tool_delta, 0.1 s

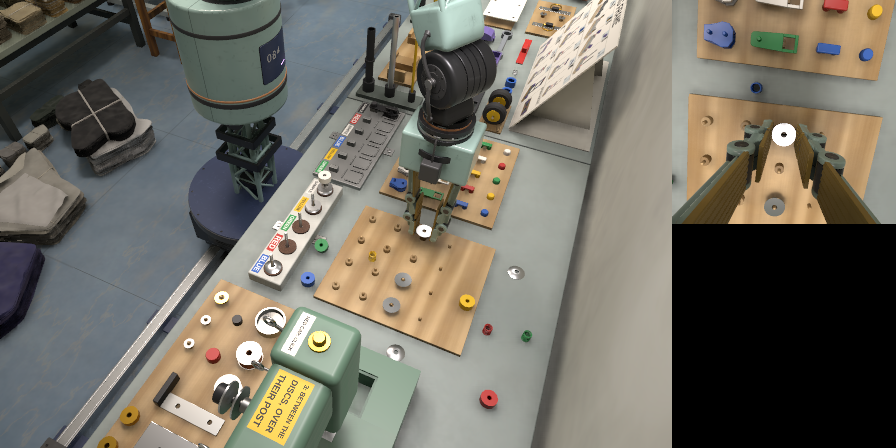R 173 759 643, 0 100 -1, 90 0 -44, 31. Base. Camera 1590, 0 76 65, 100 0 0

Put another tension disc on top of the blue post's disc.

R481478483500500500495 B500500500
